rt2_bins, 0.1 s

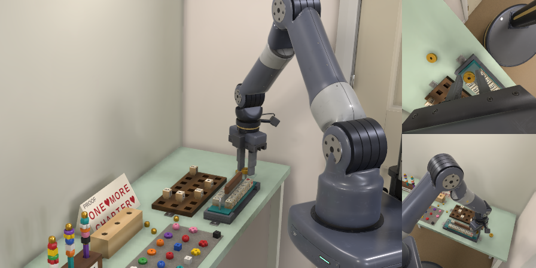R 67 -465 67, 0 0 -100, -25 97 0, 32. Base. Camera 940 1095 836, -40 -85 -35, -91 42 2

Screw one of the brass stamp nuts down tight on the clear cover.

0 128 128 128 128 128 174 180 128 128 128
